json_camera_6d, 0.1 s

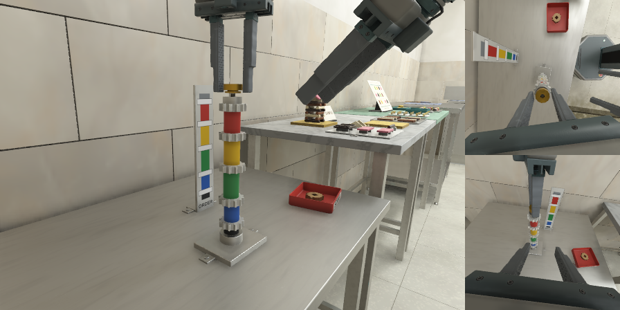R 138 -99 455, -54 57 62, 67 -16 73, 66. L 1 -127 513, -1 97 23, 92 10 -38, 46. Base. Camera 318, 1 -97 -23
{"right": {"position": [0.138, -0.099, 0.455], "rotation": [-0.518, -0.804, 0.293, 0.666, -0.164, 0.728], "gripper": 0.066}, "left": {"position": [0.001, -0.127, 0.513], "rotation": [0.391, -0.205, 0.897, 0.920, 0.098, -0.378], "gripper": 0.046}, "base": [0.000, 0.000, 0.000]}

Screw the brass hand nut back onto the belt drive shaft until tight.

{"right": {"position": [0.138, -0.099, 0.455], "rotation": [-0.518, -0.804, 0.293, 0.666, -0.164, 0.727], "gripper": 0.066}, "left": {"position": [0.001, -0.126, 0.513], "rotation": [0.309, -0.214, 0.927, 0.951, 0.079, -0.299], "gripper": 0.046}, "base": [0.000, 0.000, 0.000]}
